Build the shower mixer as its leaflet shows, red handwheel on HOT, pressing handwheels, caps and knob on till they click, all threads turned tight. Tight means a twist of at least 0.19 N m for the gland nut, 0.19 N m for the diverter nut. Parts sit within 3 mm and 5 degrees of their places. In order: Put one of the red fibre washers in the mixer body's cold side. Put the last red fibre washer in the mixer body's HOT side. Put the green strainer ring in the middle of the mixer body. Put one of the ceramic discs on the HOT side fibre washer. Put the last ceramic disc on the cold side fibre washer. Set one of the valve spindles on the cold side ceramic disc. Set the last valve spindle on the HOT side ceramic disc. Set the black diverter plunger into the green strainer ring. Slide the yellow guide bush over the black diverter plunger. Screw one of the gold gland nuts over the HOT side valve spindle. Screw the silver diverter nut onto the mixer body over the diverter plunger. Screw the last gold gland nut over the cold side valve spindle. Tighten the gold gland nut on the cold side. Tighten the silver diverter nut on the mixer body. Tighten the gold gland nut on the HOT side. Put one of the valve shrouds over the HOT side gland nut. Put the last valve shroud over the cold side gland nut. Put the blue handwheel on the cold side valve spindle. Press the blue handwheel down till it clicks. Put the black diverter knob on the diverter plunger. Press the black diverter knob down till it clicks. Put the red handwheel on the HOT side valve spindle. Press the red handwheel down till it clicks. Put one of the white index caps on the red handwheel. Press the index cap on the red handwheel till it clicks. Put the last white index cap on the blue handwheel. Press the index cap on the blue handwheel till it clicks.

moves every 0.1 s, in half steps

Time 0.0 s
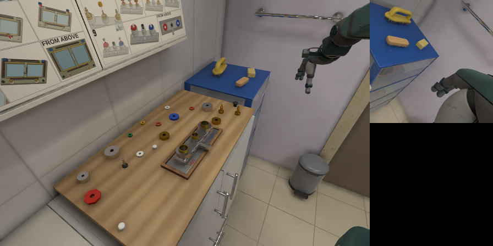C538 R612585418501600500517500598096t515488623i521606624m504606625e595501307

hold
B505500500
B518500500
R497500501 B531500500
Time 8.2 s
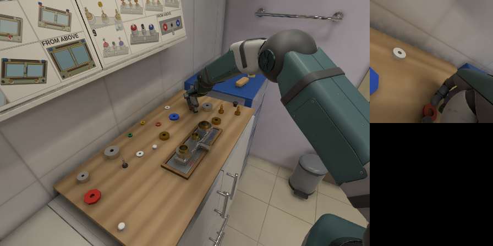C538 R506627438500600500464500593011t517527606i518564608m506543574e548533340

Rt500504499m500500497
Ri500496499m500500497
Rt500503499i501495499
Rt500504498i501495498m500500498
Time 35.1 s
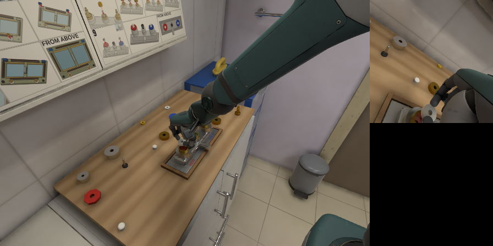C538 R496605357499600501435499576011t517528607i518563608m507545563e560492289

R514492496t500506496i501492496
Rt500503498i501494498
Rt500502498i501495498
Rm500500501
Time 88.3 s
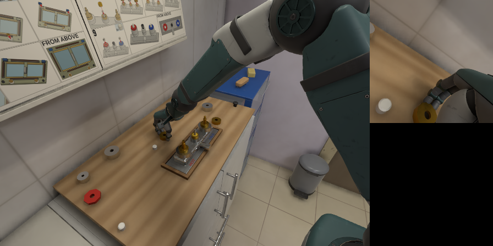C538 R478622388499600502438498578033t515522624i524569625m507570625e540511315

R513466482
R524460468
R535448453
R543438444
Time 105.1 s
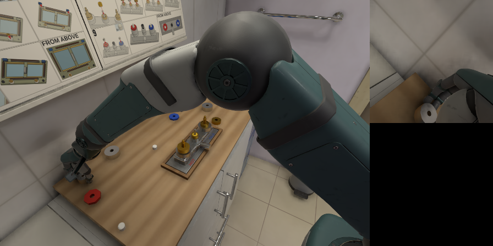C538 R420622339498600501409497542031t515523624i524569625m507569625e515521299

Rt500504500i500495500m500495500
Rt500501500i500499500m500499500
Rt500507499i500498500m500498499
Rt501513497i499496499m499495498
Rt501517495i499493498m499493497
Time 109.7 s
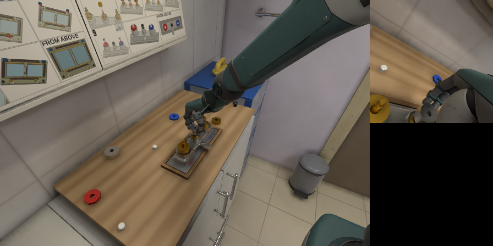C538 R507604374499600502447497585026t516525624i524566626m506567625e561494294

R500516500
R501520498
R499516497
R498508499
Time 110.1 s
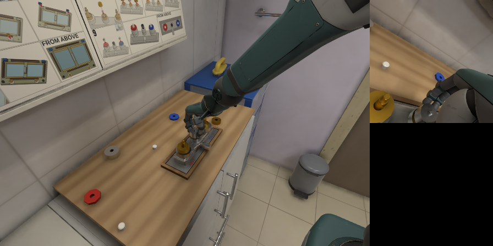C538 R507607374498600502447497585026t516525624i524566626m506567625e560494296

hold
hold
R493502512t500512497i499493498m500493498
R486502524t500504499i500498499m500498499
R476502521500498500500t500501500i500503501m500503501
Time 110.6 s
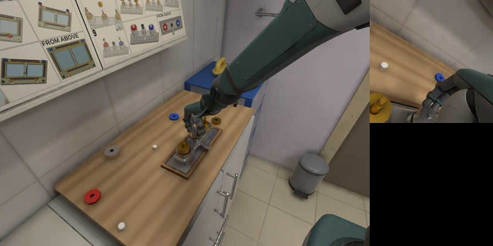C538 R506607376499600502447498585032t516517625i523562625m506564624e559495298

R469502514502496501500t500503499i500507501m500507501
R467502513502496501500t501505499i500508501m500508501
R469502521t501502499i500513500m500512500
R476500530t499505499
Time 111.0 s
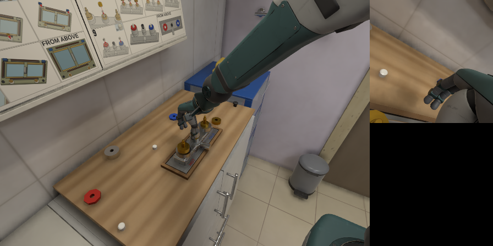C538 R501608378499600501445498584050t519508625i524572626m507573625e556497300

R484498535t496507499
R496498535503502499500t492510500
R506500529500504500500t489510500
R518500520500504500500t488511500
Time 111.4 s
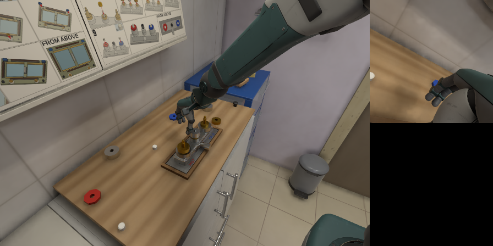C538 R500608385498600501448498586046t526518624i524579626m507579625e554499304

R525502505501504498500t483505500
R528502488t485498499
R527502479t488493500
R520502470t493490500
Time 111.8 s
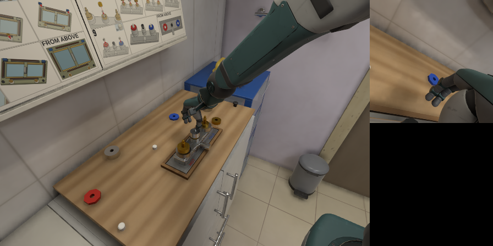C538 R506608384499600502450498586042t506522623i524579626m507579625e557498303

R510502467t499488501
R498500468500496500500t503490501
R488500472500496500500t506493501
R481500482500494500500t509496501
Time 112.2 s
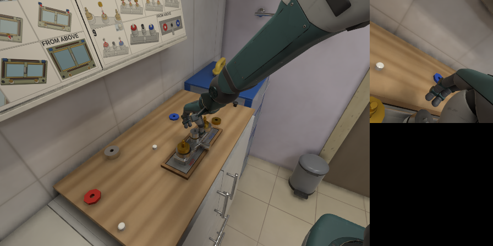C538 R505608378499600502448498585054t506511624i524579626m507579625e558496299

R474500494t509499501
R471500506500496500500t508502500
R471500518t506505500
R478500526t503508500
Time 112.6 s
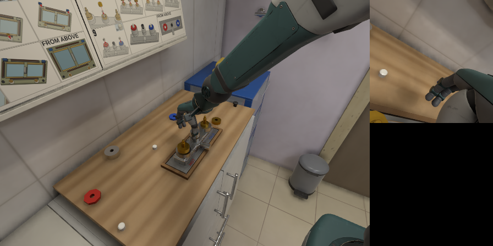C538 R500608378499600502445498584061t517503624i524579626m507579625e556497301

R486500531t501511500
R500498532502504501500t496514500
R509500528t493512500
R518500520500504500500t488512500
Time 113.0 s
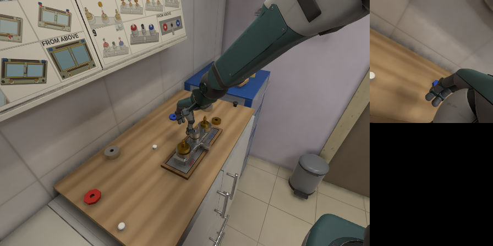C538 R499608384498600502447497585050t528515624i524579626m507580625e554499304

R525500508501504498500t485506500
R530502492500504500500t487499500
R528502480t491494500
R520504470t494490500
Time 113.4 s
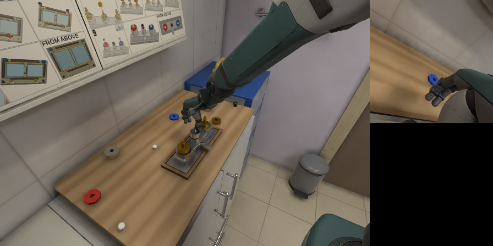C538 R505608384498600502450497587039t510526623i524579626m507580625e557498303

R511504465500498500500t499487501
R501502466500496500500t503487501
R490502471500494500500t508489501
R481500482500494500500t511493501
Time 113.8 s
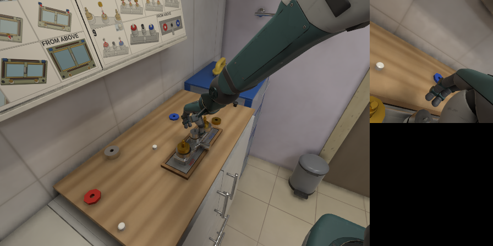C538 R505608378499600502448497585054t507510623i524579626m507580625e558496299

R474500494500494500500t510498501
R471500506t508501501
R474500517500498500500t505504501
R480500526t503507500
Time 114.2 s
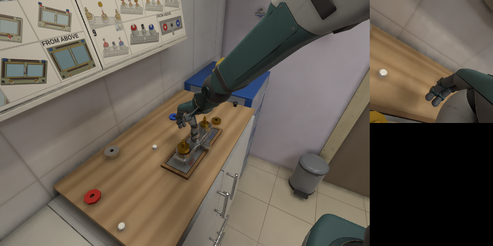C538 R500608379499600502445498583061t520503624i524579626m507580625e556497301

R486500531500502500500t500510500
R498500531t496512500
R508502526500504500500t493511500
R519500518502504501500t491510500
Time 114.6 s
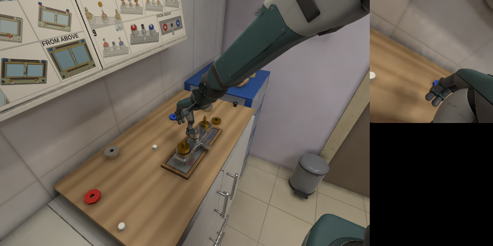C538 R500608385498600502448498585048t527517624i524579626m507580625e554499304

R528502507501504498500t488505500
R530502492501504498500t487499500
R527504479t487494500
R521504468500500500500t490490500
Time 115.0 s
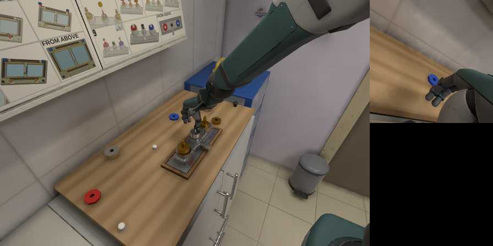C538 R505608384499600502450497586039t510526623i524579626m507580625e556498303

R514504464t496486501
R501502466500496500500t502485501
R492502470500494500500t506488501
R492502482t509493501
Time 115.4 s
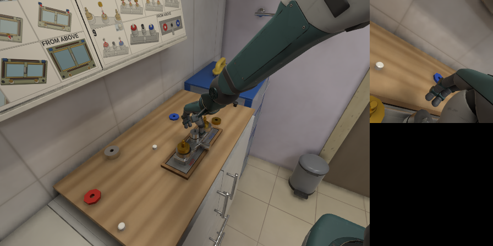C538 R505608378499600503447497585055t508509624i524579626m507580625e558496300

Rt509497501
Rt507500501
Rt504505501
R498500499t501506500
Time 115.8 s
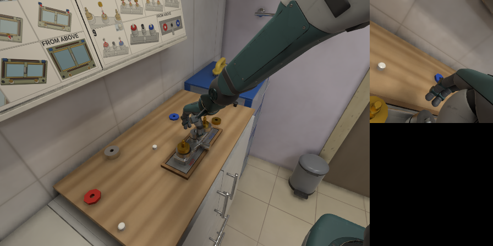C538 R505608377499600502447497585056t516508625i524579626m507580625e558496299

R488500497500498500500t499506500
R476500497500496500500t499506500
R470500508500496500500t500507500
R471498518t501509500
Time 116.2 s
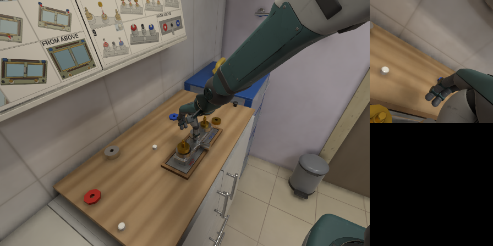C538 R501609377499600502445498584058t516506625i524579626m507580625e556497300

R477498528t501511499
R485498533t498514499
R496500535503502499500t494515499
R509500528502504501500t490512499
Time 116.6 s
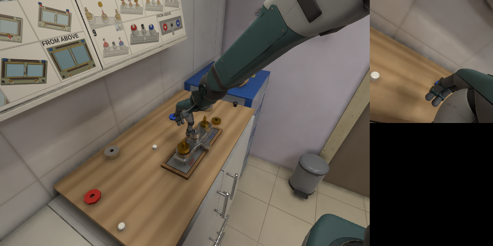C538 R499608384498600502447498584046t524519624i524579626m507580625e554499304

R519500518500504500500
R525500505500504500500t489501499
R526500492t493496500
R527502481500502500500t494492501
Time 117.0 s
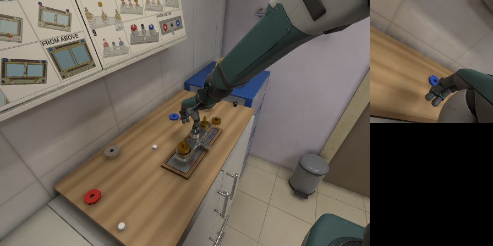C538 R504608385499600502449497586037t510527622i524579626m507580625e556498304

R521502473t498489501
R515504467500498500500t502486502
R501502466500496500500t506485502
R489502468500494500500t509487502
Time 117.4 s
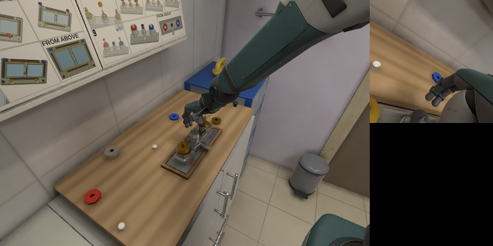C538 R506608379499600502448498585052t505513623i524579626m507580625e558496300

R475500467500492500500t513492501
R469500470500492500500t512498501
R472500500t506502500
R477500531t500505500
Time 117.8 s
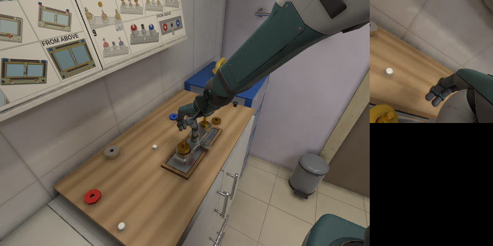C538 R500609376499600502444498583056t518509624i524579626m507580625e556496299

R482500543500502500500t498506500
R489500538t497505500
R500500532502504501500t493508500
R509500528502504501500t490509500
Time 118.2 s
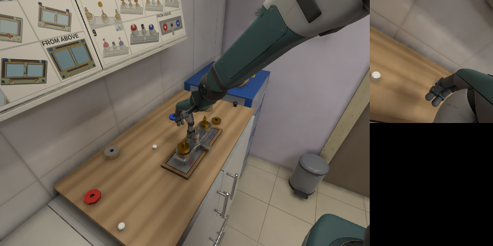C538 R499609383498600502447498585057t528507624i524579626m507580625e554499304

R520498521502506501500t489511500
R526498511501504498500t482512500
R529504494501502498500t477505499
R525506478501500498500t482495499
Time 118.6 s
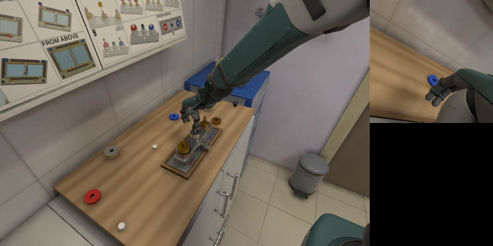C538 R505608385499600502450498587039t512526623i524579626m507580625e556498304

R518502466t489491500
R510500464500498500500t496490500
R497500466500496500500t501491501
R490500471500494500500t505493501
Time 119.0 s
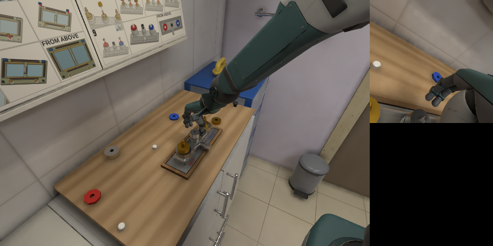C538 R506609378499600502448498586051t503514623i524579626m507580625e558496300

R497500473t507496501
R508500475t509499501
R510500483t508501501
Rt505502501
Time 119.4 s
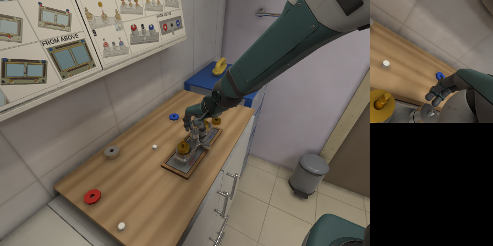C538 R507608374499600502447497585053t513512624i524579626m507580625e559495297

Rt503502500
Rt501502500
R500498500t501499500i500502500m500502500
R500484500
R502468504500502500500
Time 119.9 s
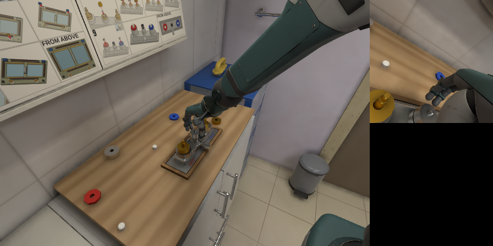C538 R507607375499600502447498585053t515513625i524581626m507581625e559495297

R511454521500504500500t500499500
R521450543500508500500
R535470567500514500500
R549496582500518500500
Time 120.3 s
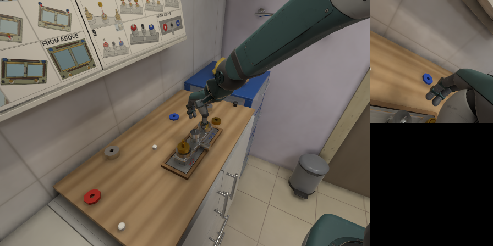C538 R510599380499600502451497587054t515512625i524581626m507581625e562494296

R558512590500520500500
R564514589500520500500
R567520584501518498500
R565530578503516499500
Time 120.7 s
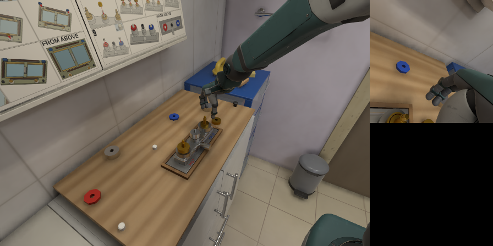C538 R522602400499600502465498594054t515512625i524581626m507581625e562498306

R557546564503514499500
R545558545500512500500
R528554523
R513540510
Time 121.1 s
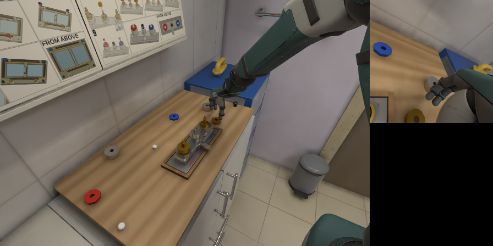C538 R531612410499600501472498596054t515512625i524581626m507581625e562504317

R505520503
hold
R501500498
hold
R500502500
